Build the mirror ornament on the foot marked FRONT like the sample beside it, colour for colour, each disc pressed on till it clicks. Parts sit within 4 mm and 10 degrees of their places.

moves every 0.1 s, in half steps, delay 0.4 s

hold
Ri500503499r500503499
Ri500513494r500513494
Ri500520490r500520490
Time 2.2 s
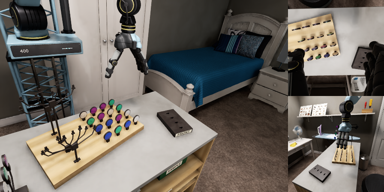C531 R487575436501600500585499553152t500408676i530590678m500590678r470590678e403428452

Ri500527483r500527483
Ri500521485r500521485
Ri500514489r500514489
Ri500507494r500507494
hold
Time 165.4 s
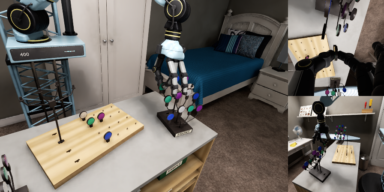C531 R530572410494599485560492420000t500488675i530596676m500510677r470595676e448446472

R583468562500510500500e542552521
R582486571498508499500e544558525
R572510571498508499500e543560522
R560536563501506498500e541562518
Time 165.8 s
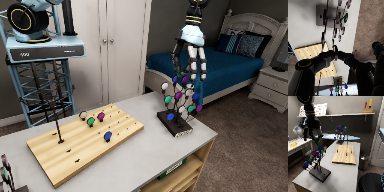C531 R550558421492599486552492415000t500488675i530596676m500510677r470595676e456455476

R542556544501506498500e533554512
R524564525e525540506
R509554512501504498500e516526505
R503536502e508514503
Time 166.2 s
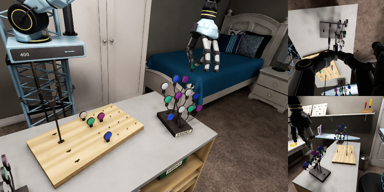C531 R565556434491599485547491412000t500488675i530596676m500510677r470595676e463465480

R500522500e504506501
hold
hold
hold
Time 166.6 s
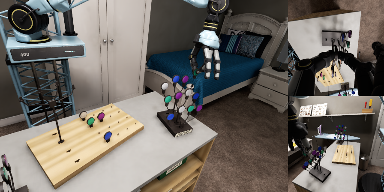C531 R571568441491599486544491411000t500488675i530596676m500510677r470595676e469474482

hold
R497504498
R495508496
R495510496
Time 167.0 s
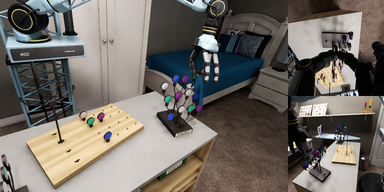C531 R572571441491599487543492410000t500488675i530596676m500510677r470595676e470475482

R498510499
R500510500
R500510500
R498510499
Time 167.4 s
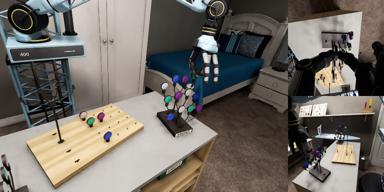C531 R571572440491599487543492410000t500488675i530596676m500510677r470595676e470475482

R498512499
hold
hold
hold
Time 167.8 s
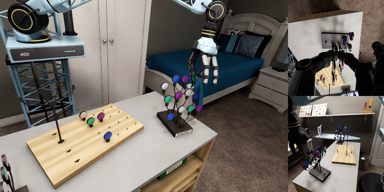C531 R571574440491599487543492410000t500488675i530596676m500510677r470595676e470476482

R503506502
R508514503
R508518503
R503516502
R499516502
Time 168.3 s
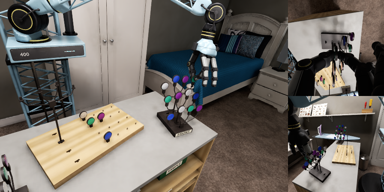C531 R571575440491599487543492410000t500488675i530596676m500510677r470595676e471477482

R500518500
hold
R497514498
R489504494
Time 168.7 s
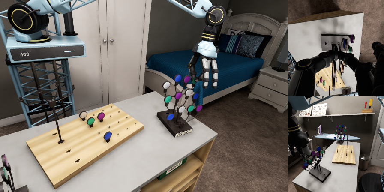C531 R573578441491599486543491410000t500488675i530596676m500510677r470595676e472479482

R485494494
R488490493
R494490498
R500492500t500525487i500499500m500459473
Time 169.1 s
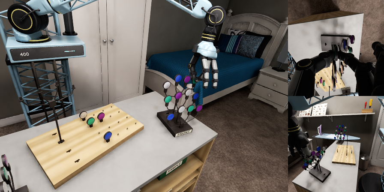C531 R573578441492599486543491410000t500488675i530596676m500510677r470595676e472479482

hold
hold
hold
R500500500t500513494m500478489
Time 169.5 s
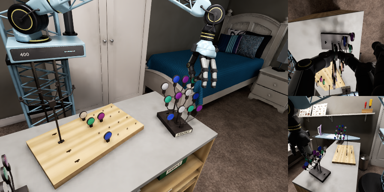C531 R571577440491599486543491410000t500488675i530596676m500510677r470595676e470476482

R499502502t500501500m500499500
Rt500499500m500501500
hold
R498488499t500499499
R498472499m500500499
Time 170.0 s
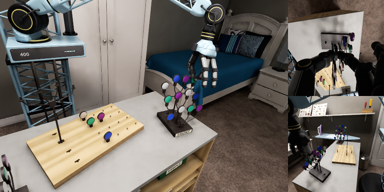C531 R571576440491599486543491410000t500487675i530595676m500510677r470595676e470477482

R495448496500496500500t500496499i500502499m500504499r500502499
R486434495502492501500t500490500i500515492m500510500r500515492
R460436483503486502500t500487501i500520489m500513501r500520489
R433450470504480501500t500487501i500520488m500513501r500519488
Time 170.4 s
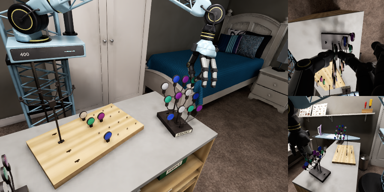C531 R571575440491599487543492410004t500485675i530595676m500512678r470595676e470475482

R410464460504474501500t500488500i500515489m500511500r500514490
R399476454507470500500t500488500i500510492m500511500r500510492
R396486452509466502500t500488500m500511500r500507494
R396490452508464503500t500488500i500505496m500512500e431428476
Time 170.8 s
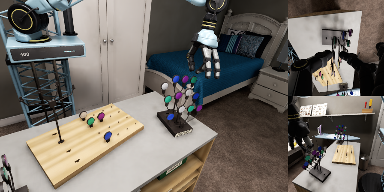C531 R566563438492599487551493414024t500475675i530611668m500523678r470611668e462463480

R396490455506462502500t500488500m500512500r500502498e432436477
R401490458507462500500t500488500m500512500
R405490456507464500500t500487500i500502498m500511500
R406492455507464500500t500487500m500511500r500501500
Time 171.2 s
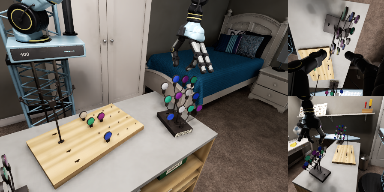C531 R547559429495599490567496426048t500463676i530622660m500534678r470622659e451449477

R408492459506462499500t500491500m500508500
R410492460506462499500t500495500i500503497
R412492461506462499500
R412492461506462499500
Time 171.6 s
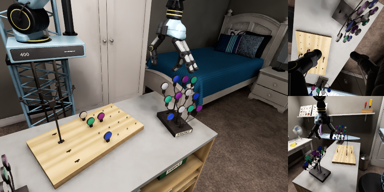C531 R526557420497600493585499447076t500449676i530623659m500549678r470624657e436435470

R412492461506462499500m500501500
R412492461506464499500
R413492460504464498500
R413492460504462498500e447480488
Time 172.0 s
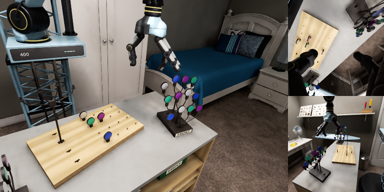C531 R507555411500600496596499474091t500441676i530623659m500556678r470625657e421426463

R410492460504462498500e450482490
R410492460505462496500
R407492458505462496500
R404492458504462495500
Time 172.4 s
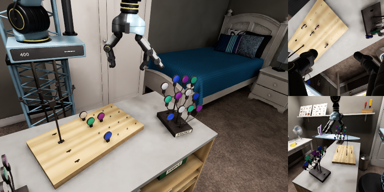C531 R488554403502600500600498501092t500441676i530622659m500557678r470625657e408421459

R402492457502462497500
R401492456502462497500
R398492453504464495500
R398496453504466495500
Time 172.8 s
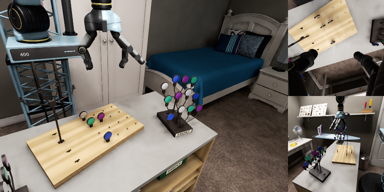C531 R469552394505600504595494530092t500441676i530622659m500557678r470625657e396417456

R401504456501470496500
R410516460501474496500
R434532471501478498500
R459544482500484500500
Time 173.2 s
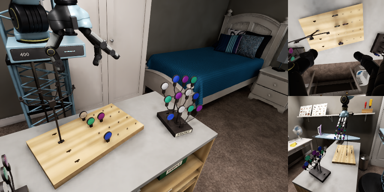C531 R447551385507599507583490555092t500441676i530622659m500557678r470625657e385414455

R483540492500492500500
R496526499500496500500
R499512502
R500504500
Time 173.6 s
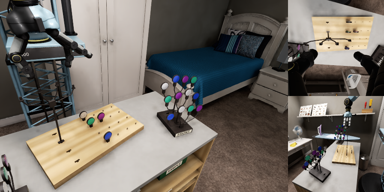C531 R428554377509599510570487570092t500441676i530622659m500557678r470625657e380414451

hold
hold
R498516499t500503500i500502498m500497500e514504495
R500534497t500507500m500493500
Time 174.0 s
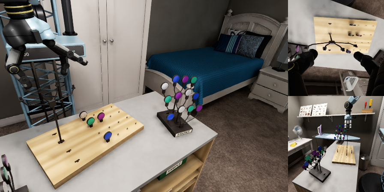C531 R426560376509599510566486574092t500441676i530622659m500557678r470625657e382415447

R501542498t500510500m500495500
R500536500t500507500i500502498m500489499r500498501
R497524500498500499500t500499500i500503497m500499500r500499500
R500516500t500501500m500498500r500501499
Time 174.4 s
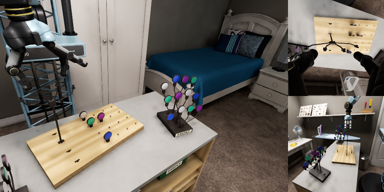C531 R426562375509599510566486573090t500442676i530622659m500555678r470625657e383416446

R500508500t500505500m500492500r500501499
Rt500516498i500500499m500476496r500496504
Rt500502500i500504496m500501500r500501500
Ri500503497r500501499
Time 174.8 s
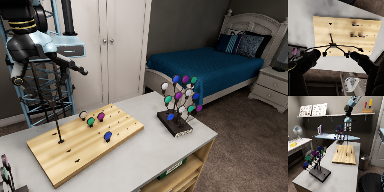C531 R426569375509599510566487574077t500448676i530621661m500548678r470623658e387418442

Rt500498500i500503497m500508500r500502498
Ri500503497m500504500
Ri500503497m500501500
Rm500499500
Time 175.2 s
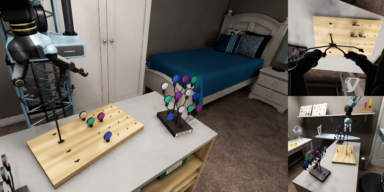C531 R426570375509599510566487574069t500452676i530619662m500544678r470624658e387418442

Ri500505496
hold
Ri500506495
Ri500505496
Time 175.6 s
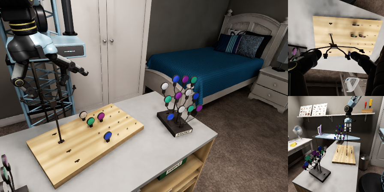C531 R426570375509599510566487574073t500451676i530616665m500548678r470624657e387418442

Ri500505496
hold
hold
hold
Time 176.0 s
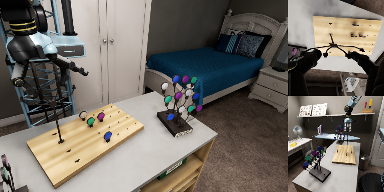C531 R426570375509599510566487574073t500451676i530621661m500547678r470624657e387418442

Ri500502498
hold
hold
hold
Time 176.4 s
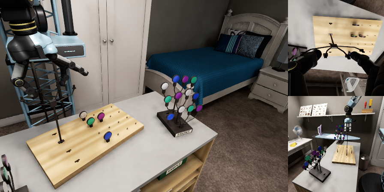C531 R426570375509599510566487574073t500451676i530623659m500547678r470624657e387418442

Ri500503497
hold
hold
hold
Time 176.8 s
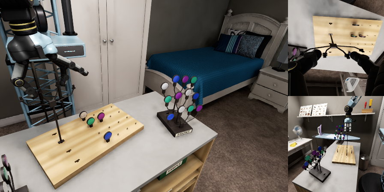C531 R426570375509599510566487574073t500451676i530623659m500547678r470624657e387418442

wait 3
Rt500501500i500502498
Rt500504500m500496500
Rt500505500m500495500
Rt500505500m500495500
Rt500505500m500495500
Rt500505499m500492499r500499501
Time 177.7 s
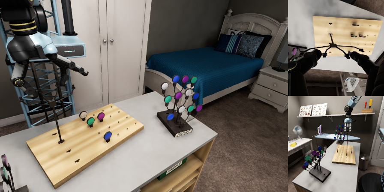C531 R426570375509599510566487574072t500451676i530622660m500547678r470624657e387418442

Rt500513498i500499501m500479496r500494505
Rt500521495i500495504m500467491r500493506
Rt500522495i500492506m500467491r500492506
R500494500t500524495i500492506m500466491r500492506
R500486500t500523495i500492506r500492506
R500470500i500492505r500492505
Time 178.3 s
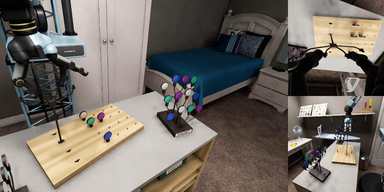C531 R426570375509599510566487574063t500455676i530621660m500542678r470623658e387418442

R500454500r500492505
R505442504i500497502r500492505
R512438507500502500500i500495503r500492505
R530446520500504500500r500492504
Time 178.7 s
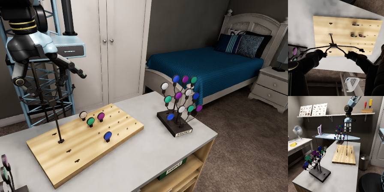C531 R426569375509599510567487574062t500456675i530612667m500541678r470613666e386418442

R549460534502504501500i500497501r500493504
R568474546502506501500i500498501r500494503
R579484552500506500500i500497501
R585492554500506500500
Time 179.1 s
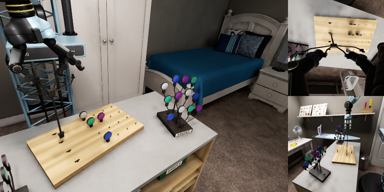C531 R427557376509599509567487573062t500456675i530605672m500541678r470603672e382415449

R587496550500508500500i500497501
R592498547501508498500i500496501
R591498546501508498500
R591498546500508500500
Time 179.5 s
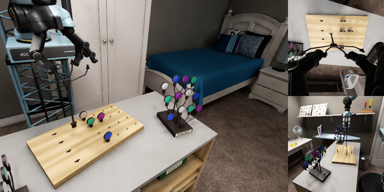C531 R441551385509599509570487570062t500456675i530601674m500541678r470596676e382413455

R591498546500508500500
R592498547500508497500e541510508
R591498548500510497500
R591496548500510497500
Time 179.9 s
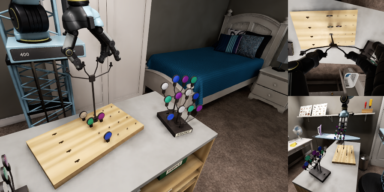C531 R460551395509599509574487566062t500456675i530595676m500541678r470595676e387414456

R590498547500510500500
R590498547500508500500
R588498549501508498500
R590496547500508497500
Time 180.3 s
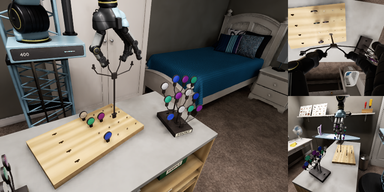C531 R480550406510599508578487561062t500456675i530595676m500541678r470595676e396417457

R588498546500510497500
R590498547500508500500
R590498547500508500500e556526515
R591498546500508497500e557528518
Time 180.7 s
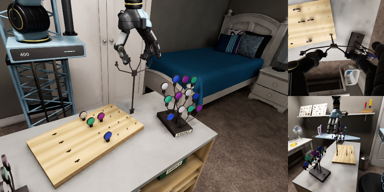C531 R502550417510599507583487555062t500456675i530595676m500541678r470595676e409421458

R590498547500508497500
R589502544500508497500
R588508543500506497500
R576518539501506498500
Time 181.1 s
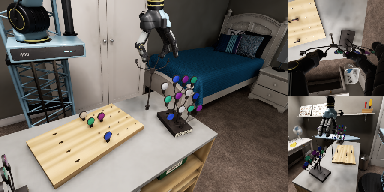C531 R519550426510599507586488550062t500456675i530595676m500541678r470595676e418425460

R560528533
R539536522500504497500
R518540509
R505532504
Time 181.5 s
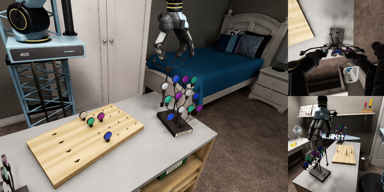C531 R540551437511599506589487544062t500456675i530595676m500541678r470595676e433434463

R500522500500500500500
hold
R497502500
hold
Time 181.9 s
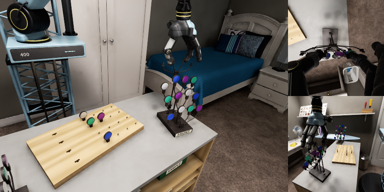C531 R548558441512599506590487542062t500456675i530595676m500541678r470595676e439439464

hold
R500500500
R500502500
R497504500
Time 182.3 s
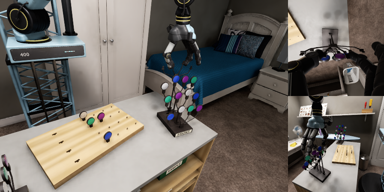C531 R548561441512599506590487542062t500456675i530595676m500541678r470595676e440440464

R496506499
R494508498
R497508498
R498504499
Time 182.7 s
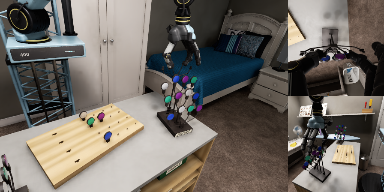C531 R548562441512599506590487542062t500456675i530595676m500541678r470595676e440440464

R498502499
R498504499
R498506499
R500506500
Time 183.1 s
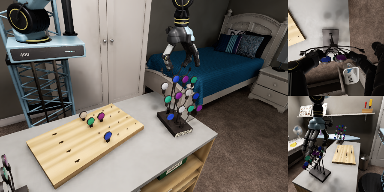C531 R547564441512599506590487542062t500456675i530595676m500541678r470595676e440440463

hold
hold
R499502502
R498500503
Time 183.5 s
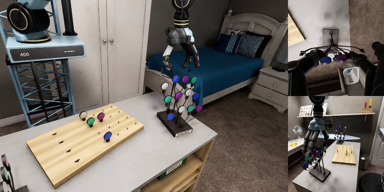C531 R547565441512599506590487542062t500456675i530595676m500541678r470595676e440440463

R498496503
R497494500
R498494499
hold
hold
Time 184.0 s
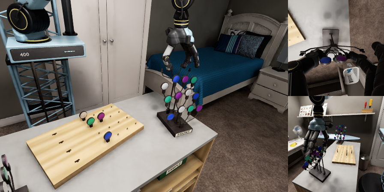C531 R547564441512599506590487542062t500456675i530595676m500541678r470595676e440440463

R501498498
hold
hold
R498502499
